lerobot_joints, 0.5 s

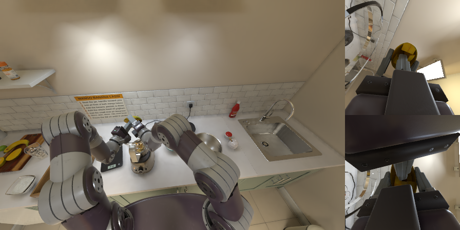R joints -39 33 29 93 3 -65 -104, 543 190 1361, 80 60 0, -13 18 98, 65. L joints 20 24 32 118 -43 -86 113, 530 197 1357, 92 -39 1, 12 30 95, 0. Torso joints 992. Base. Head -6 43. Camera 26 -6 1873, 73 -7 -68, -10 -99 0
{"right_j1.pos": -39.1, "right_j2.pos": 32.7, "right_j3.pos": 29.5, "right_j4.pos": 92.8, "right_j5.pos": 2.8, "right_j6.pos": -65.1, "right_j7.pos": -103.8, "right_grip.pos": 69, "left_j1.pos": 19.7, "left_j2.pos": 23.8, "left_j3.pos": 31.9, "left_j4.pos": 118.0, "left_j5.pos": -42.7, "left_j6.pos": -86.1, "left_j7.pos": 113.1, "left_grip.pos": 0, "t1.pos": 991.7, "forward.pos": 0.0, "left.pos": 0.0, "turn_left.pos": 0.0, "pan.pos": -5.8, "tilt.pos": 43.1}

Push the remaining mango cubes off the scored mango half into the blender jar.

{"right_j1.pos": -39.1, "right_j2.pos": 32.7, "right_j3.pos": 29.5, "right_j4.pos": 92.8, "right_j5.pos": 2.7, "right_j6.pos": -65.2, "right_j7.pos": -103.8, "right_grip.pos": 63, "left_j1.pos": 12.4, "left_j2.pos": 19.8, "left_j3.pos": 33.0, "left_j4.pos": 123.2, "left_j5.pos": -25.4, "left_j6.pos": -85.3, "left_j7.pos": 112.3, "left_grip.pos": 0, "t1.pos": 991.7, "forward.pos": 0.2, "left.pos": 0.2, "turn_left.pos": 0.0, "pan.pos": -5.8, "tilt.pos": 43.0}
